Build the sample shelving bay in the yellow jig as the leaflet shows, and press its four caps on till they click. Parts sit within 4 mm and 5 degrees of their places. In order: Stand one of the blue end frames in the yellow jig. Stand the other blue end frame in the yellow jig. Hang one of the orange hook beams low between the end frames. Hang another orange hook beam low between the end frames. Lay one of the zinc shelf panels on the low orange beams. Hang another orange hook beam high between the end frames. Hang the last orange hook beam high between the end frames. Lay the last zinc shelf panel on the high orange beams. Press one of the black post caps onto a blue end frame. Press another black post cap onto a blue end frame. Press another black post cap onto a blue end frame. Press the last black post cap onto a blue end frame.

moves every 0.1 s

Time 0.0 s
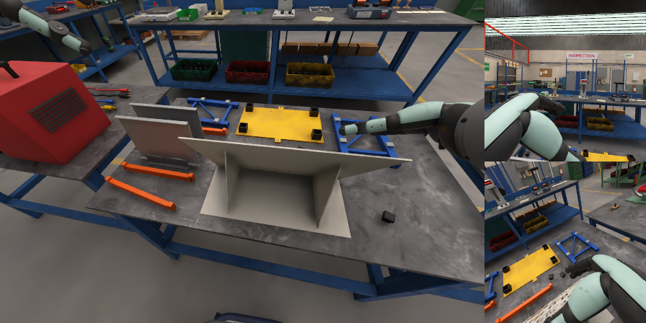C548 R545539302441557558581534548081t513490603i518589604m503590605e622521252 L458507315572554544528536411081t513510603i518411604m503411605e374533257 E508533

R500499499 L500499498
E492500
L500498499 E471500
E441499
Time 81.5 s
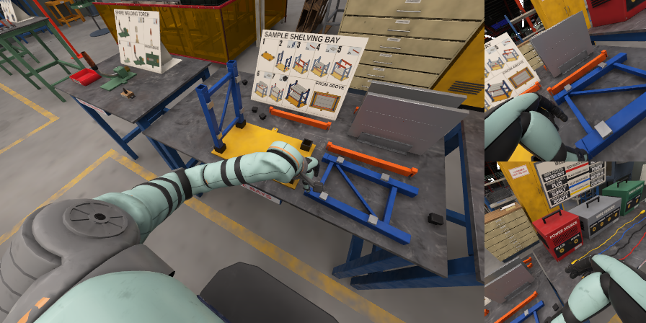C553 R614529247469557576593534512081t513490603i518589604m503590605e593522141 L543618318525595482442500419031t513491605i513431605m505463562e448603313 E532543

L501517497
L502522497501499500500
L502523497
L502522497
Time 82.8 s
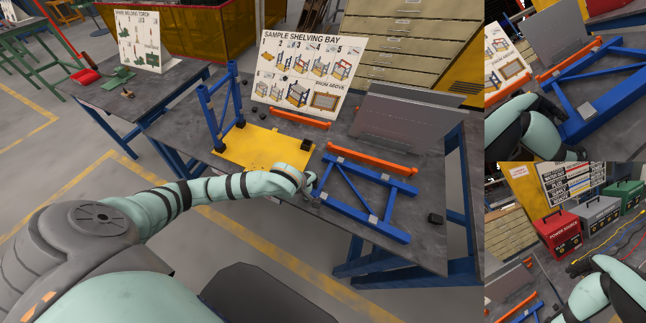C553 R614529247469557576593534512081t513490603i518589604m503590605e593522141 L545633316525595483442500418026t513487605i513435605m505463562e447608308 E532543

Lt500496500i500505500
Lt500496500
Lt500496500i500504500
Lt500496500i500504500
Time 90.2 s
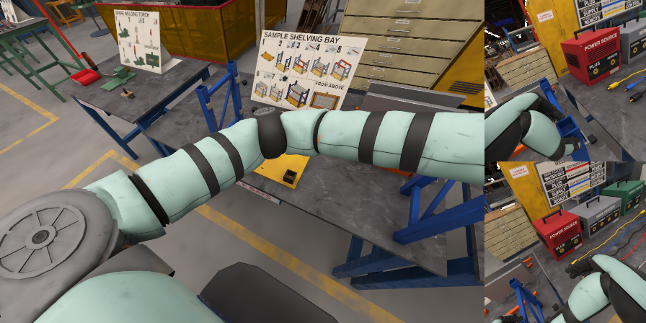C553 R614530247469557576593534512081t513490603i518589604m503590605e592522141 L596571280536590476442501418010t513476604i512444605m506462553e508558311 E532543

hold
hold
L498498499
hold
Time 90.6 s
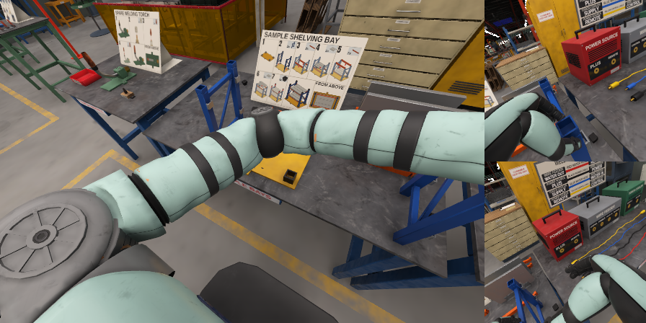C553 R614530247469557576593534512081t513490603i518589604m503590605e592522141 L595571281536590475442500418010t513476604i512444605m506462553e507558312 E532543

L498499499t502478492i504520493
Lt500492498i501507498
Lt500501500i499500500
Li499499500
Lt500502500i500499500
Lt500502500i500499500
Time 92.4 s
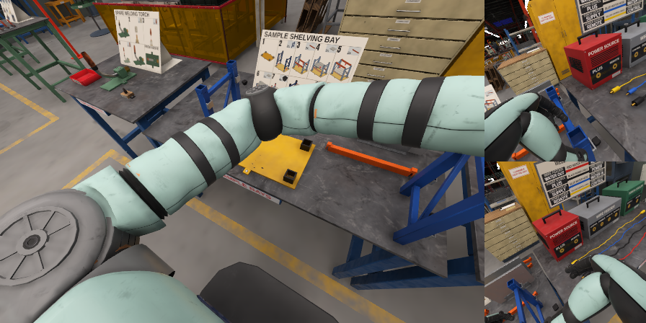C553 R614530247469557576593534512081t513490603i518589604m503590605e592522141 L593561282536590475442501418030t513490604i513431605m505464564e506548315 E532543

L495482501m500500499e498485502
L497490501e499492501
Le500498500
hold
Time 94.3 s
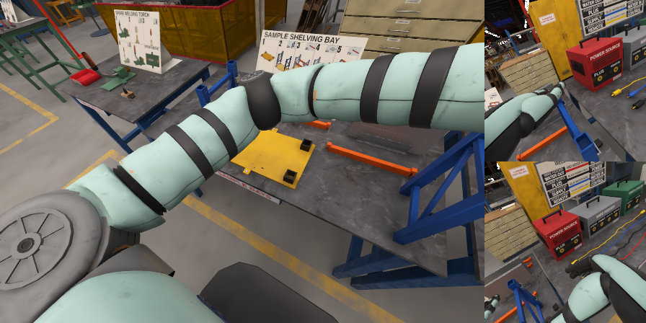C553 R614530247469557576593534512081t513490603i518589604m503590605e592522141 L592557282536590475442500418025t552417564i522382584m504377591e506543316 E532543

Lt500499499i500514509m500507504
Lt502502502i498534512m500527511
Lt502504503i498543504m500544506
Lt503503502i498534495m500542497
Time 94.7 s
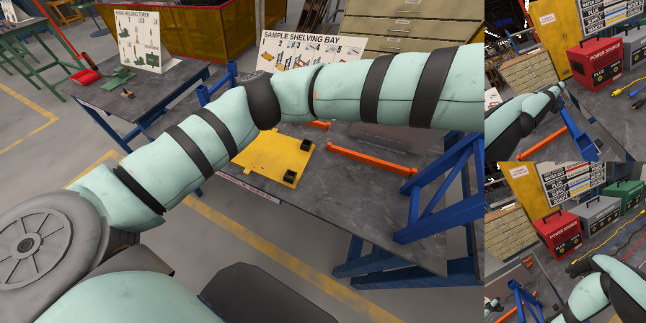C553 R614530247470557576593534512081t513490603i518589604m503590605e592522141 L592557282536590475442500418000t553418565i520421594m504412600e506543316 E532543

Lt502503502i499517495m500524494
Li500507496m500510496
Lt500501501m500503498
Li500501499
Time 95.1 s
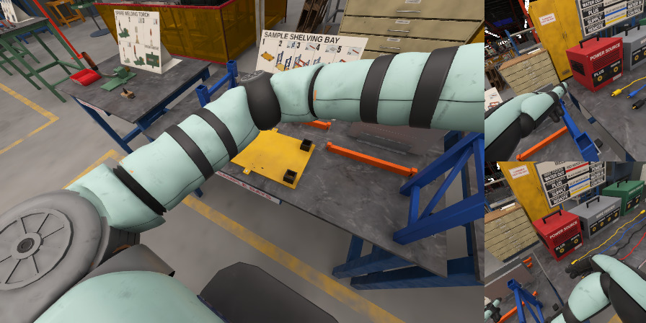C553 R614530247469557576593534512081t513490603i518589604m503590605e592522141 L592557282536590475442500418000t554420567i519432588m504428594e506543316 E532543

R498496499e497494499 L498496499e499495500
R498489498e491480497 L498489498e496483499
R497480497501500499500e488466495 L497480498e494471496
R496474497e489459496 L496474498e492465495
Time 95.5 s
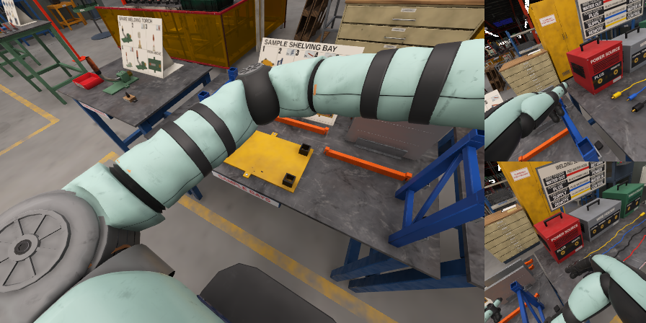C551 R615529248470557577594533512081t513490603i518589604m503590605e590520142 L593557284536590475442501418000t554420567i519432588m504429593e505541318 E532543

R497471498e492459499 L497471498e493465494
R499474499e496465501 L499474500e494470494
R500480501e499470500 L500479501e495476494
R500480502e499470500 L500481502e495477495
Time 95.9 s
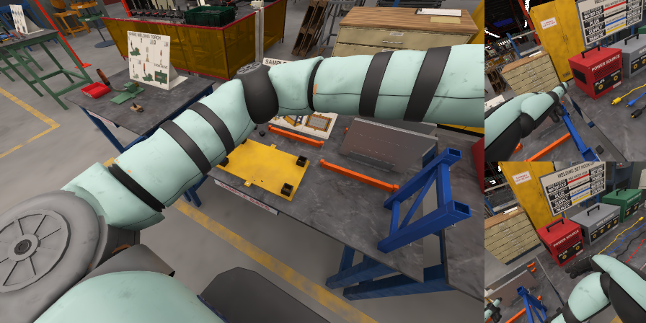C549 R618530253470557577594533512081t513490603i518589604m503590605e590515146 L596557289535590475442500419000t554420567i519432588m504429593e506538320 E532543

R499480501e498470500 L499480501e495476495
R498480500500500500500e498470501 L498480500e495477495
R498484500e498470501 L498485500e496480495
R499491501499500500500e498476502 L498493501e497488497
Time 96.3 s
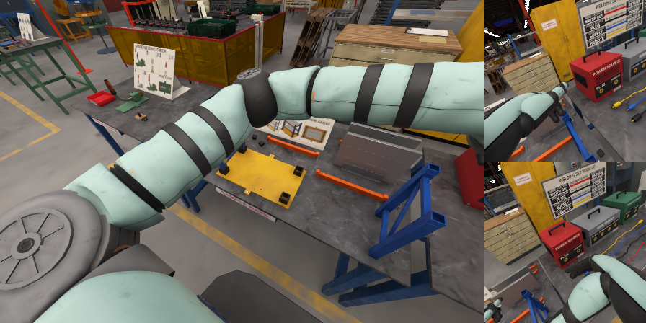C547 R621533257470557577593533512081t513490603i518589604m503590605e591512150 L599560293535590475442500419000t554420567i519432588m504429593e507538322 E532543

R500497501 Le499496499
hold
hold
hold
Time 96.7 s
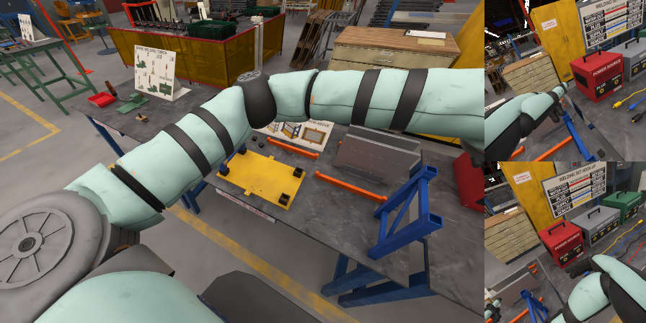C547 R622534258470557576593534512081t513490603i518589604m503590605e591509151 L599561294535590475442500419000t554420567i519432588m504429593e506537322 E532543

hold
B500497500
B502488500
B504477500
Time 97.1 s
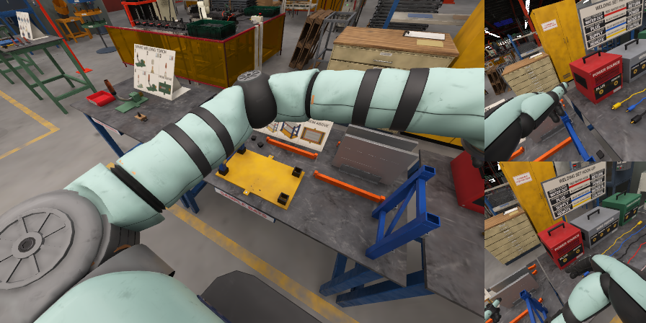C548 R622533258470558576594533511081t513490603i518589604m503590605e592509150 L600560293536590475442501419000t554420567i519432588m504429593e507537322 E532543

L505500498 B505466500
B507457500
B508449501
B509443501
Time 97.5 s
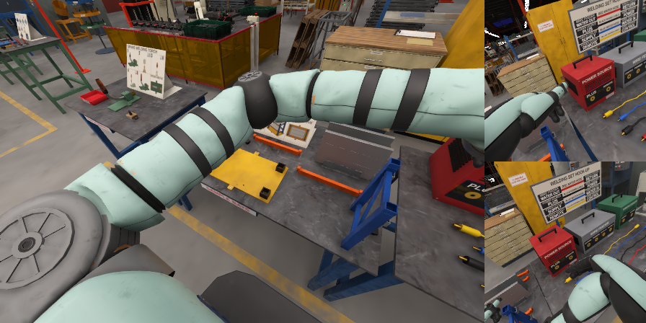C547 R622533258470557576593534512081t513490603i518589604m503590605e588509152 L600561293535590475442500419000t554420567i519432588m504429593e504537323 E532543

B509440500
B509439500
B509440501
R497498500 B509443501
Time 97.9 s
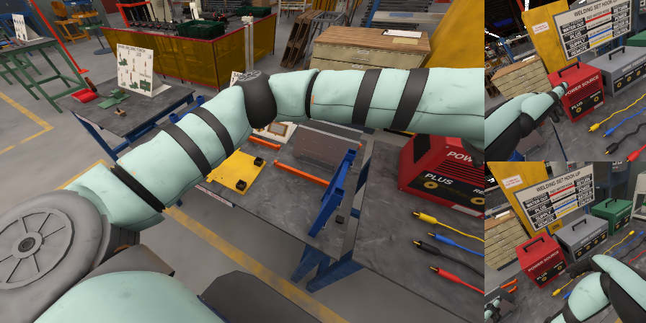C547 R621534258470557576593534512081t513490603i518589604m503590605e588509152 L599561294535590475442500419000t554420567i519432588m504429593e503537324 E532543

B508449500
B507457500
B505466500
B504476500
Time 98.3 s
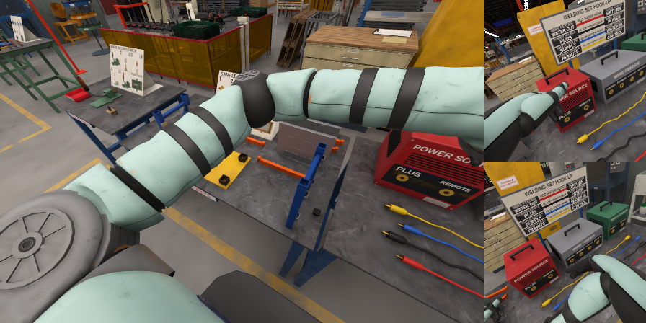C547 R621534258470557576593534512081t513490603i518589604m503590605e589509151 L598561294535590475442500419000t554420567i519432588m504429593e504537323 E532543

B502488500
hold
hold
hold
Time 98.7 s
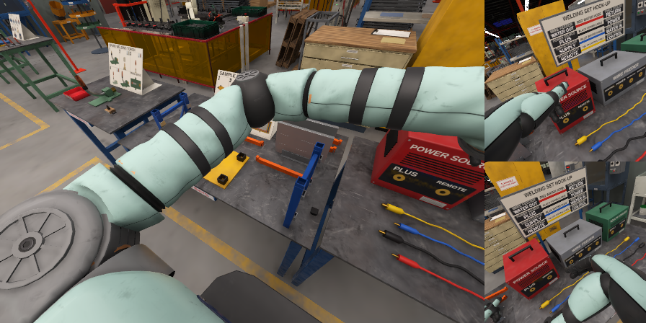C547 R621533258470557576594533512081t513490603i518589604m503590605e592509150 L599561294536590475442500419000t554420567i519432588m504429593e506537323 E532543

hold
hold
hold
hold
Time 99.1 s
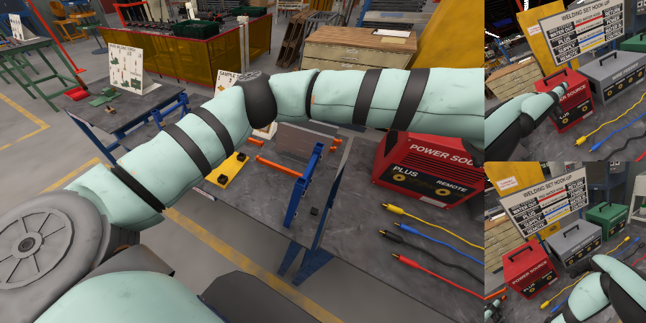C547 R622534258470557576593534512081t513490603i518589604m503590605e591509151 L599561293535590475442500419000t554420567i519432588m504429593e506537322 E532543

hold
hold
L497498500
L493498504500503500500
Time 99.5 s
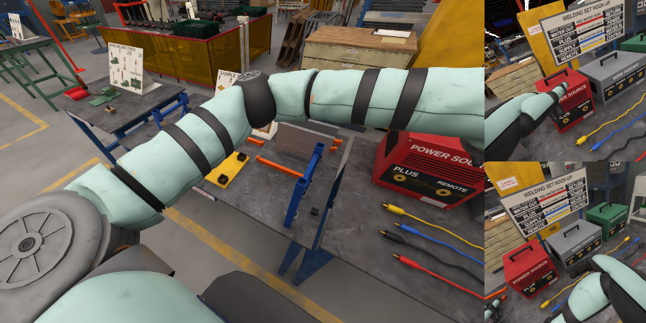C547 R622533258470557576593534512081t513490603i518589604m503590605e591509151 L599561294535590475441500419000t554420567i519432588m504429593e506537322 E532543

L487498509501506500500
L480497515501511499500
L474497519500516499500
L470498522501518500500
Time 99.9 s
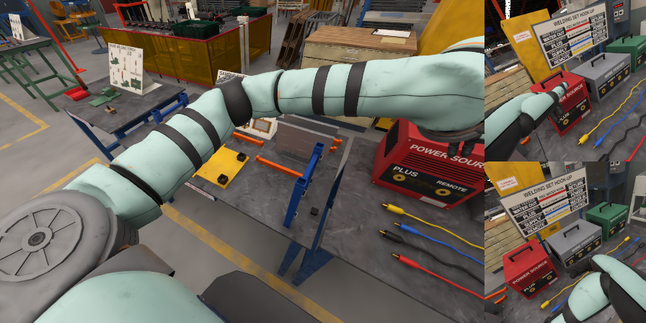C547 R621533258470557576593534512081t513490603i518589604m503590605e591509151 L590561301531590470427502432000t554420567i519432588m504429593e496542330 E532543

L469499523501518500500
L470500523501519500500
L471501523501519500500
L470503522500518500500
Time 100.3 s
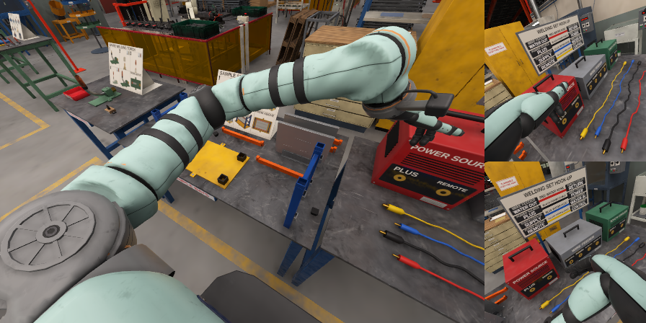C547 R622533258470557576593534512081t513490603i518589604m503590605e591509150 L577561311522591464411504455000t554420567i519432588m504429593e482549338 E532543

L470505522500518500500
L470506523501519500500
L471508523501519500500e479518503
L472510522501518500500e483518501
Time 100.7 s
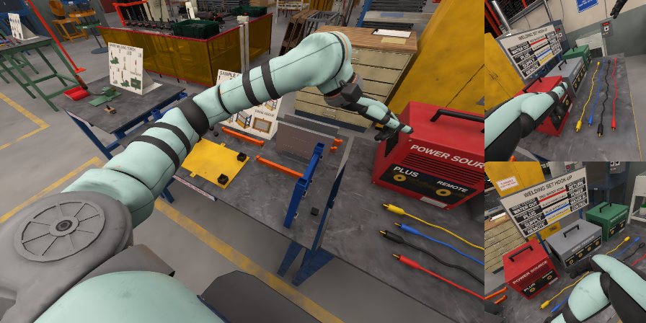C547 R622533258470557576593534512081t513490603i518589604m503590605e591509150 L564565321512591461402505481000t554420567i519432588m504429593e470556340 E532543

L472512521501518500500
L473516520501519500500
L474520520500519500500
L476525519500518500500
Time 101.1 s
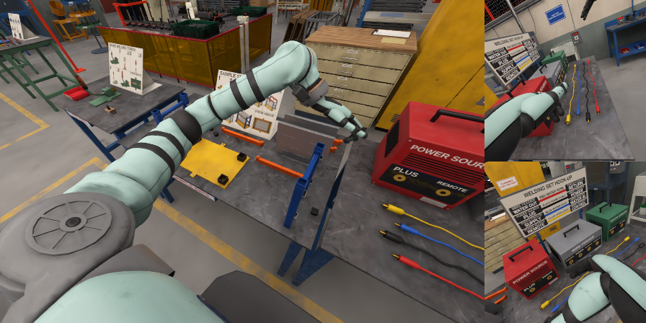C547 R622534258470557576593534512081t513490603i518589604m503590605e591509150 L554572329503592460400506506000t554420567i519432588m504429593e464563340 E532543

L479530517501518500500
L484535512501516500500
L488537508501513500500
L493529504501509501500
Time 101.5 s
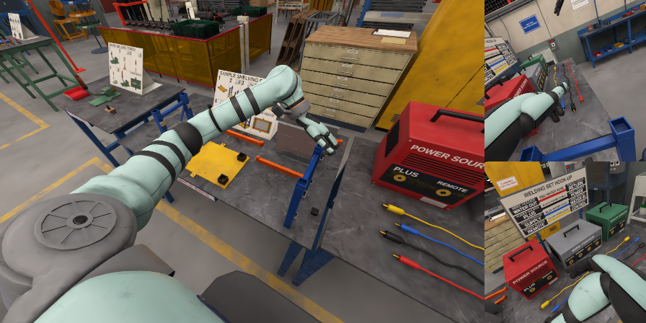C547 R622534258470557576593534512081t513490603i518589604m503590605e591509150 L546589336493592461405506531000t554420567i519432588m504429593e462571338 E532543

L497519501501505501500
L499509500501502500500
hold
hold
hold
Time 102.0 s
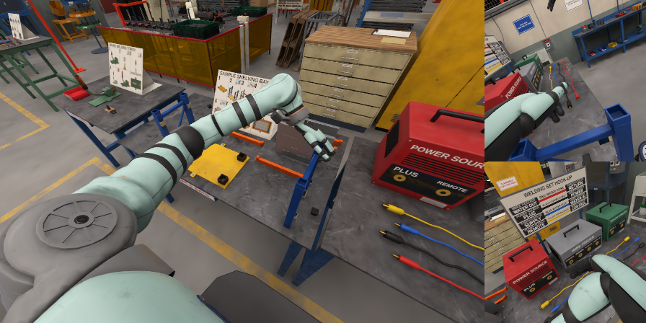C547 R622534258470557576593534512081t513490603i518589604m503590605e591509150 L546593336492592462406506534000t554420567i519432588m504429593e463573337 E532543

L499503499
L499509499
L500515499
L501520498
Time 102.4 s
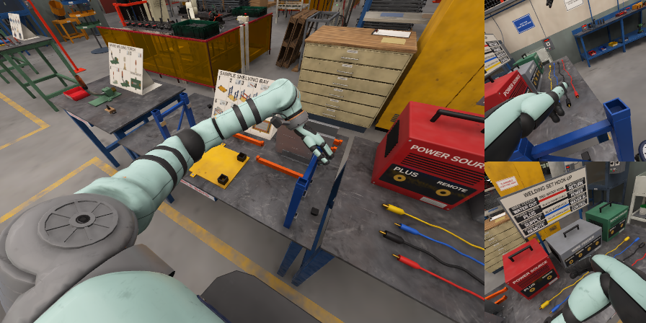C547 R622534258470557576593534512081t513490603i518589604m503590605e591509150 L546596336492592462406506534000t554420567i519432588m504429593e463576337 E532543

L501523498
L500523499
L499522499
L499519500
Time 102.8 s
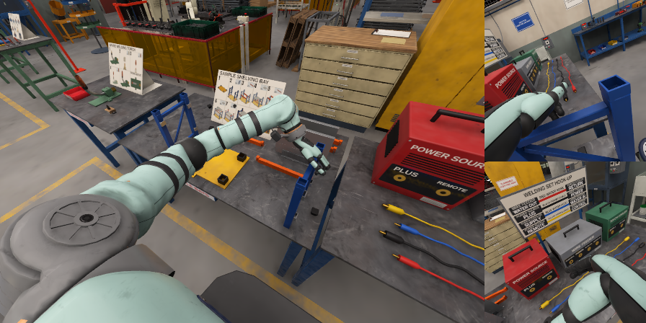C547 R622534258470557576593534512081t513490603i518589604m503590605e591509150 L547608335492592462406506534000t554420567i519432588m504429593e464581334 E532543

L498514500
L497509500
hold
hold
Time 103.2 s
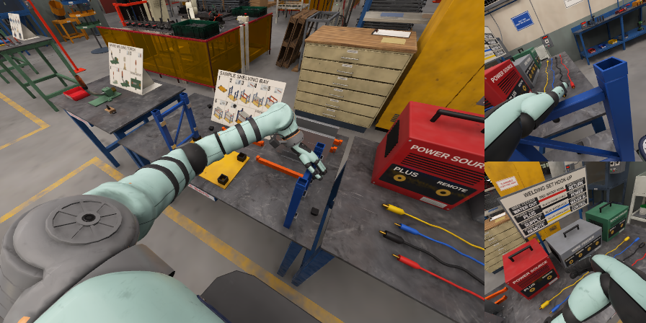C547 R622534258470557576593534512081t513490603i518589604m503590605e591509150 L547613336492592462406506534000t554420567i519432588m504429593e464584333 E532543

Li500507497m500508497
Li500511494m500512493
Li500510494m500512493
Li500509493m500510492
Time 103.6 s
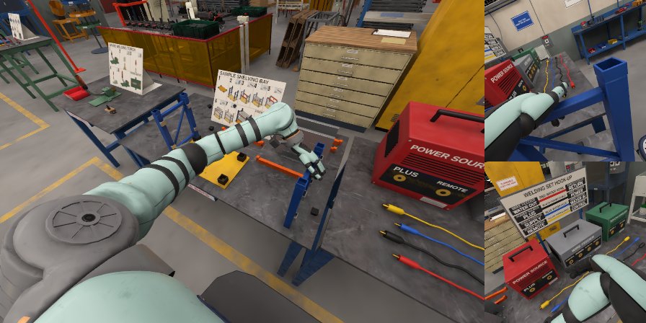C547 R622534258470557576593534512081t513490603i518589604m503590605e591509150 L547613336492592462406506534000t554420567i519442583m504440587e464584333 E532543

Li500508492m500509492
Li499507492m501508491
Li499506492m501507491
Li500505491m500506491
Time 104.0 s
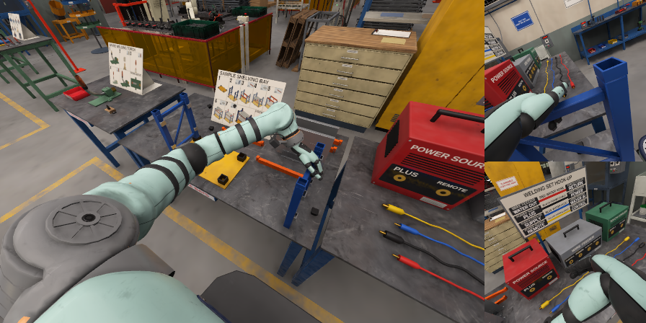C547 R622534258470557576593534512081t513490603i518589604m503590605e591509150 L547613336492592462406506534000t554420567i519450574m504450578e464584333 E532543

Li500500501m499506490
Li500498503m500505490
Lm500505489
Li500501499m500501499
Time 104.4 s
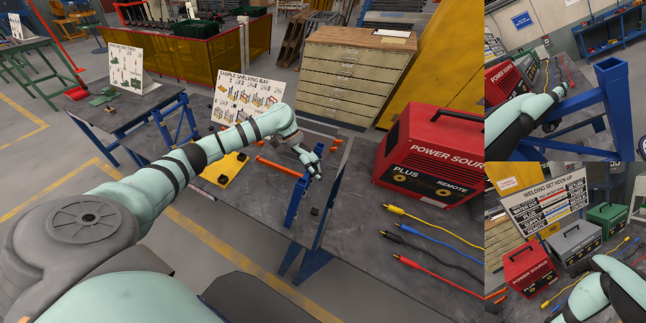C547 R622534258470557576593534512081t513490603i518589604m503590605e591509150 L547613336492592462406505534000t554420567i519451574m504457565e463584333 E532543

Lt499499500m500500499
Lt497499499i500502497m500500498
Li500502497m500500498
Lt498499500i500502497m500501497
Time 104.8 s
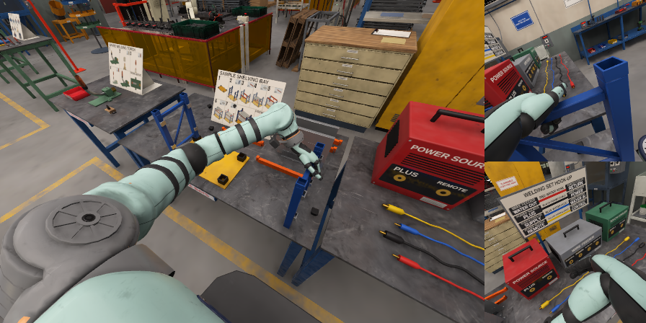C547 R622534258470557576593534512081t513490603i518589604m503590605e591509150 L547613336492592462406505534000t552419566i518453572m504459563e464584333 E532543

Lt495498499m500500497
Li500502497m500500497
Lm500500497
Lt498499500i500502497m500500497
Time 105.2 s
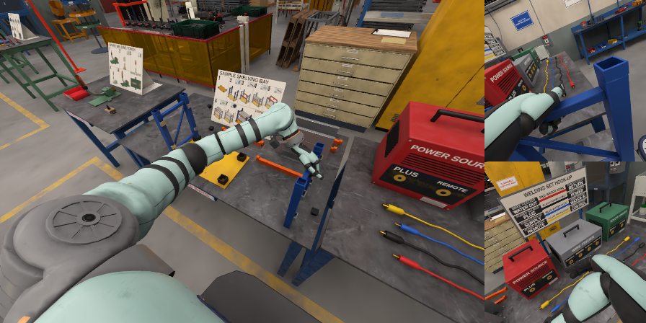C547 R622534258470557576593534512081t513490603i518589604m503590605e591509150 L547613336492592462406505534000t547417566i519455570m504460561e463584333 E532543

Li500502497m500500497
Lm500500497
Li500502497m500500497
Li500502496m500500496
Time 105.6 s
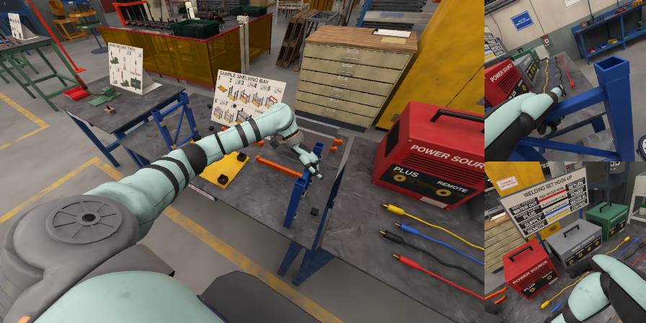C548 R622534258470557576593534512081t513490603i518589604m503590605e591509150 L547614335492592462406505534000t546416566i519457570m504461558e463584333 E532543

hold
Li500502496m500500496
Li500502495
Lm500499497
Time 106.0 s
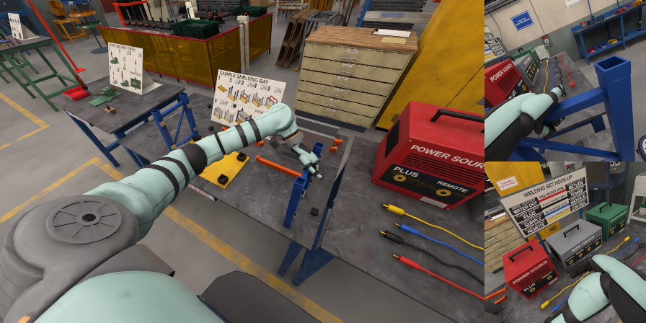C548 R622534258470557576593534512081t513490603i518589604m503590605e591509150 L547614335492592462406506534000t546416566i518458568m504462554e463584333 E532543

Li500502494m500499496
Li500502494
Li500502494m500498496
Li500502493m500498495
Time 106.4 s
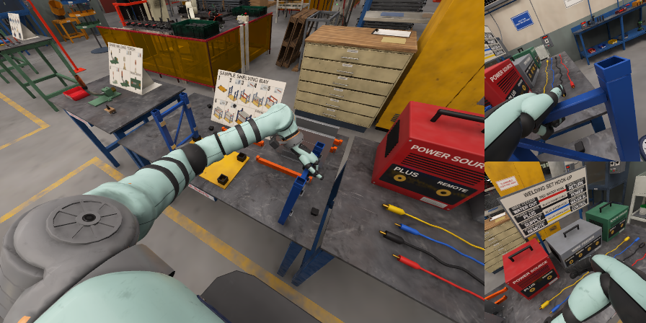C548 R622534258470557576593534512081t513490603i518589604m503590605e591509150 L547614335492592462406506534000t546416566i518460566m504461550e463584332 E532543

hold
Li500502493m500498495
hold
Li501501493
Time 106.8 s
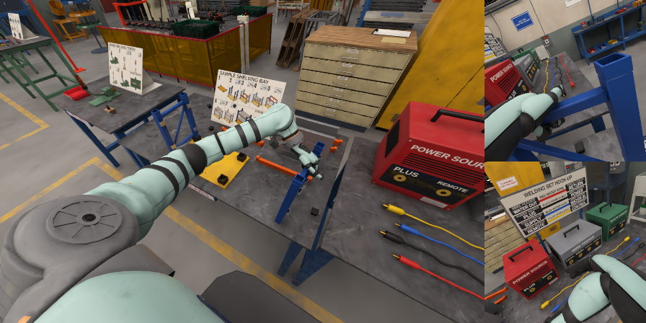C548 R622534258470557576593534512081t513490603i518589604m503590605e591509150 L547614335492592462406506534000t546416566i518462563m504462546e463584332 E532543

Li501501493
hold
Li500501493
hold
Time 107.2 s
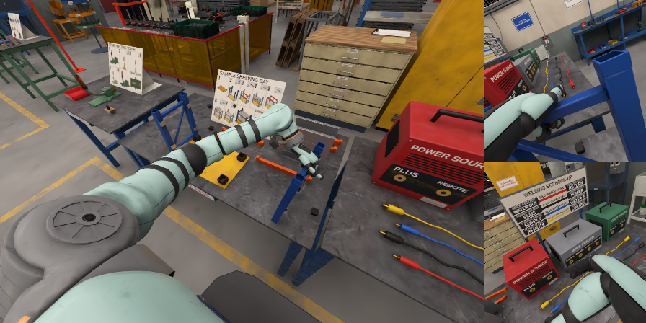C548 R622534258470557576593534512081t513490603i518589604m503590605e591509150 L547614335492592462406506534000t546416566i518464561m504462545e463584332 E532543

L500491499500501499500
L501487499499501497500t501501500i500501493
L503481498498500494500t502501500
L504474498497500491500t504502501
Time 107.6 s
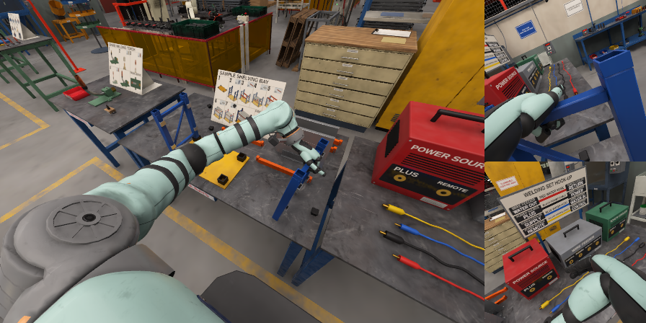C548 R622534258470557576593534512081t513490603i518589604m503590605e591509150 L548609335498591459407514535000t547417566i518465560m504463545e463584332 E532543

L503473498496500491500t506503501i501500493
L503477498496500491500t506503501e502505497
L502483498497500493500i501500493e502506497
L501488498498500496500m501496499e501501499
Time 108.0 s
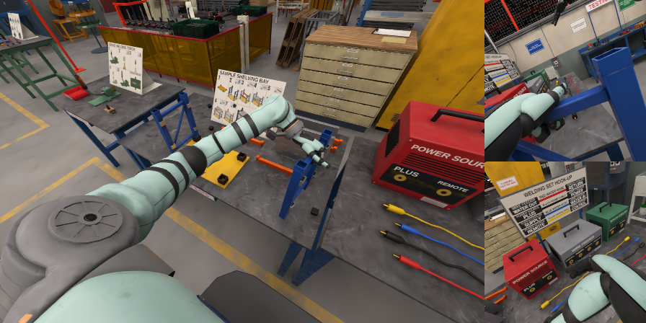C548 R622533257470557576593534512081t513490603i518589604m503590605e591509150 L550601334509588454410527533000t553419567i518466559m504463544e463586332 E532543

L500492499i500500493e501499500
Le501498500
hold
L498495499
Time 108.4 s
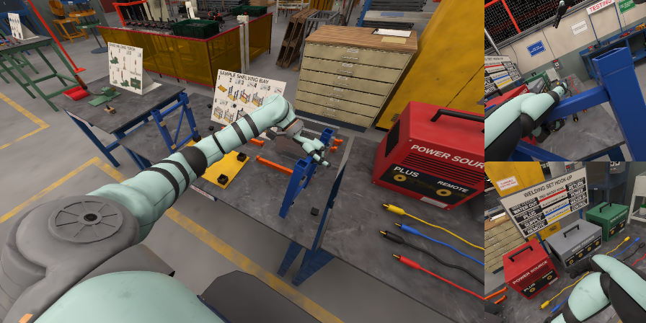C548 R622533257470557576593534512081t513490603i518589604m503590605e591509150 L550601334510588453410528533000t553419567i518466559m504463544e463586331 E532543

L498495500i501500493
L497493503501499500500
L494492505501498500500
L492493508501495500500
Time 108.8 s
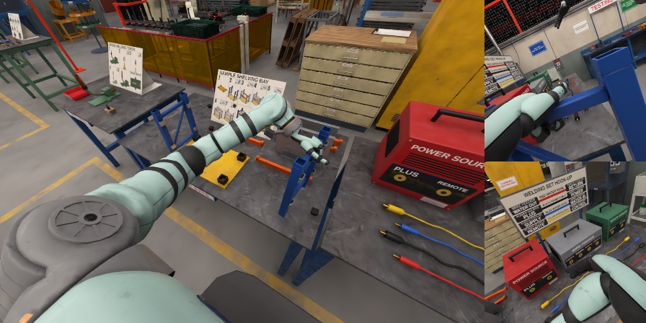C548 R622533257470557576593534512081t513490603i518589604m503590605e591509150 L549600336511588454409528531000t553420567i518467558m504463544e462586332 E532543

L490495510501490500500
L489497511500487499500
L488499511500486499500
L488499511501485500500
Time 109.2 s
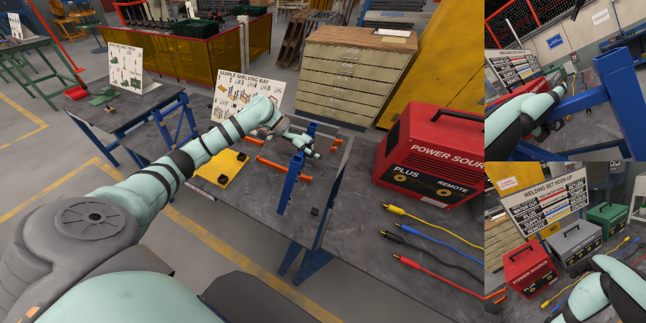C548 R622533257470557576593534512081t513490603i518589604m503590605e591509150 L545601341521588457405529512000t553420567i518467558m504463544e454588331 E532543

L488498511501485500500
L488498510501485500500
L487498511501485500500
L487498510501486500500
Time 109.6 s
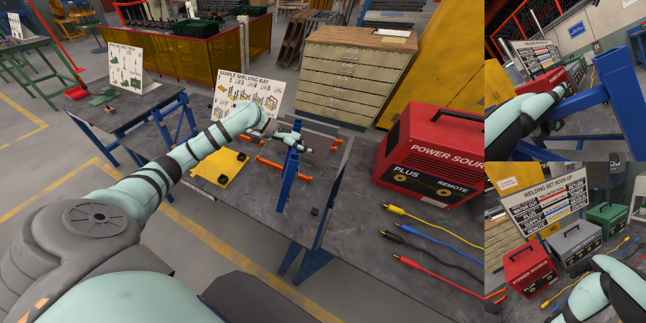C548 R622533258470557576593534512081t513490603i518589604m503590605e591509150 L541602346531588464405529490000t553420567i518467558m504463544e445591328 E532543

L487497510501485500500
L487497510500485500500
L487497510500486500500
L488497510501485501500
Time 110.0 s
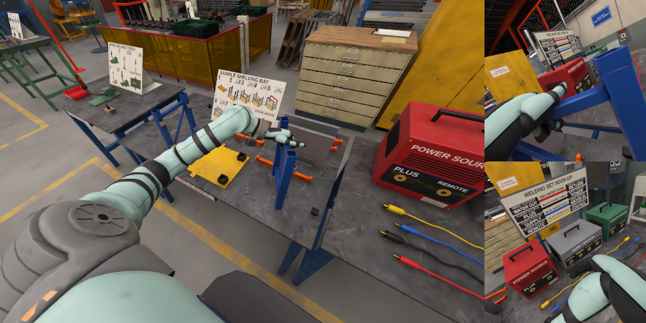C548 R622533258470557576593534512081t513490603i518589604m503590605e591509150 L536602352539588471410530469000t553420567i518467558m504463544e437592326 E532543

L488497510501485501500
L487496509501485500500
L487496509501485500500
L487496509501485501500
